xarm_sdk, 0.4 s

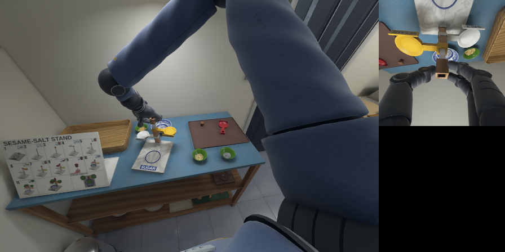R 779 -51 245, 51 -25 -82, 48 87 3, 22, tips 0 -23 175, 15 21 177, -15 22 177. Base. Head -22 40. Camera 136 -35 702, 71 -28 -64, -37 -93 0
arm.set_servo_cartesian([779.4, -50.5, 244.9, 178.1, 34.5, 150.0])
arm.set_gripper_position(121)
arm.move_thumb(0.0, -22.6, 175.1)
arm.move_index(15.2, 21.5, 177.4)
arm.move_middle(-15.2, 21.8, 177.2)
base.move(0.0, 0.0, 0.0)
head.move(-21.6, 39.8)

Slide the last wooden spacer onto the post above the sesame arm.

arm.set_servo_cartesian([779.8, -50.8, 207.9, 178.1, 34.5, 150.0])
arm.set_gripper_position(40)
arm.move_thumb(0.0, 2.0, 164.3)
arm.move_index(15.2, 1.4, 170.2)
arm.move_middle(-15.2, 2.5, 169.9)
